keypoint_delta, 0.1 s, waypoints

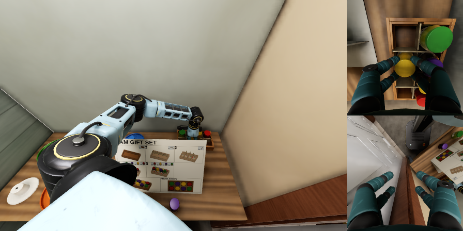R 310 210 -68, 0 100 0, -77 0 64, 45, tips 19 -31 131, 19 30 131, -19 30 131, -19 -30 131. L 112 635 418, 0 100 0, 4 0 100, 20, tips 19 18 130, 19 -18 131, -19 -19 130, -19 19 131. Base. Head 40 45. Camera 707, 0 71 71, 100 0 0

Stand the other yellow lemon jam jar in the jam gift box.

R500500499497500503504500497t500500500i500500500m500500500r500500500 L500501501501500508499500490t500505500i500495500m500495500r500505500 B500500500 E497499
